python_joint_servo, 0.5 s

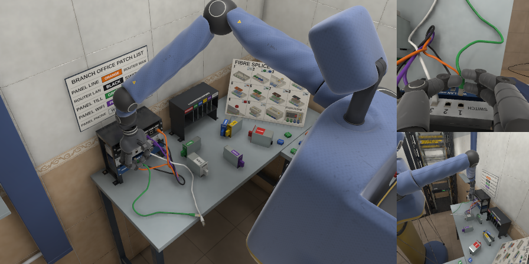R joints 106 -3 -129 86 -55 23 89, 756 135 129, -7 -5 -100, 1 100 -5, 0, tips 0 -13 159, 15 6 161, -15 13 161. Torso joints 886. Base. Camera -125 637 1205, 54 -51 -67, -69 -73 1
arm.servo_j([1.852, -0.052, -2.249, 1.495, -0.953, 0.396, 1.552])
arm.gripper.move(0.000)
arm.move_thumb(0.000, -0.013, 0.159)
arm.move_index(0.015, 0.006, 0.161)
arm.move_middle(-0.015, 0.013, 0.161)
torso.move(0.886)
base.move(0.000, 0.000, 0.000)

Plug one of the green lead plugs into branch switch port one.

arm.servo_j([1.841, -0.049, -2.216, 1.487, -1.011, 0.341, 1.493])
arm.move_thumb(0.000, -0.005, 0.154)
arm.move_index(0.015, -0.001, 0.157)
arm.move_middle(-0.015, 0.004, 0.157)
torso.move(0.885)
